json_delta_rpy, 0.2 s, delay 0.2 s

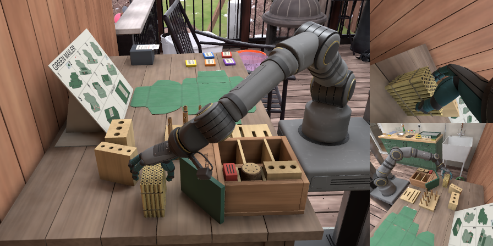R 567 287 923, 17 -33 -93, 99 2 17, 62, tips 13 2 104, 18 76 105, 3 77 106. Base. Camera 483 894 1400, 1 -87 -49, -100 1 -3

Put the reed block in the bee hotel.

{"arm": {"position": {"x": -0.2, "y": -0.7, "z": 3.1}, "rotation": {"roll": 6.4, "pitch": 3.4, "yaw": 0.2}}}
